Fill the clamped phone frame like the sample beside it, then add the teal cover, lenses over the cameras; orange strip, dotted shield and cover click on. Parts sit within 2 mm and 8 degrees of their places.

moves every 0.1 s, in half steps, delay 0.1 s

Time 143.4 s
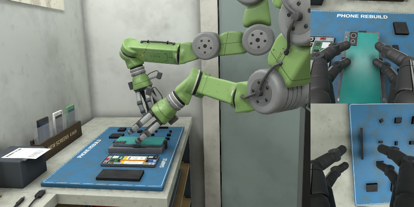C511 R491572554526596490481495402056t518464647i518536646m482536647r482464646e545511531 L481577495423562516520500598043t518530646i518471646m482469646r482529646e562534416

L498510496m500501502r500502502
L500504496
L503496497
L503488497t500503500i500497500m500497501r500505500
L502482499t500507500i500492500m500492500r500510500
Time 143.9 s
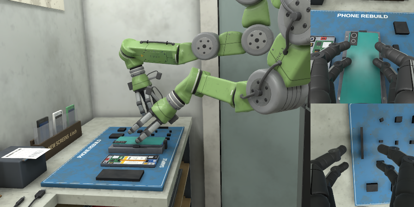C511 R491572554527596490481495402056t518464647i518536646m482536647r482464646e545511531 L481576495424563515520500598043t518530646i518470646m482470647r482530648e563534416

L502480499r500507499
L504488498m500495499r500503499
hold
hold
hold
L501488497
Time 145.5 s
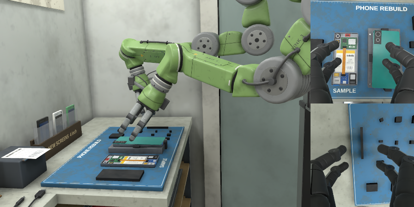C511 R491572554526596490481495402056t518464647i518536646m482536647r482464646e545511531 L478568476445583512520499598084t518550646i518450646m482450647r482550647e566528414

L489480439493498470500
L491484454494500476500
L495488469496500486500
L500494485498500495500
Le488524507
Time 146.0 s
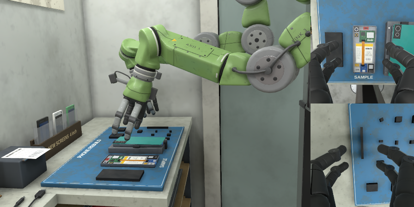C511 R491572554526596490481495402056t518464647i518536646m482536647r482464646e545511531 L476564464464593508520499598084t518550646i518450646m482450647r482550647e562523419

Re498498501 L502498499e490526507
hold
hold
hold
L502500499
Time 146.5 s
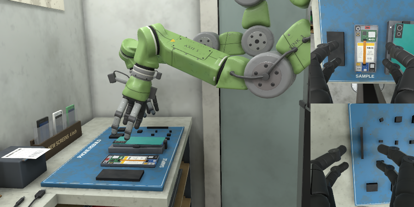C511 R491572554526596490480495402056t518464647i518536646m482536647r482464646e545511531 L476563463465593507520500598084t518550646i518450646m482450647r482550647e561526420

hold
hold
hold
hold
hold
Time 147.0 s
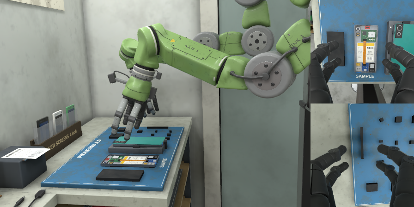C511 R491572554526596490481495402056t518464647i518536646m482536647r482464646e545511531 L476563463465593507520500598084t518550646i518450646m482450647r482550647e561526419

hold
hold
hold
hold
hold
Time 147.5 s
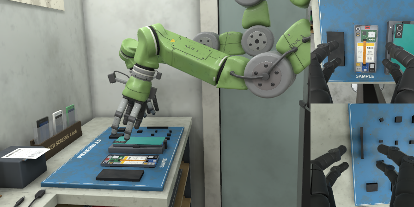C511 R491572554526596490481495402056t518464647i518536646m482536647r482464646e545511531 L476563463465593507520500598084t518550646i518450646m482450647r482550647e561526419

done
